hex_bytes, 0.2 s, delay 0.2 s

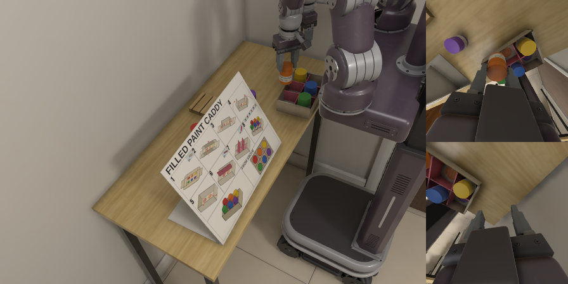R 259 822 1202, 1 100 -1, -30 1 95, 61. L 175 810 1034, -1 100 0, 96 1 29, 42. Base. Camera 969, -8 75 65, 99 10 0

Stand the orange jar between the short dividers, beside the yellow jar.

8008008008008008005AC80E82580C800800800A77800800800
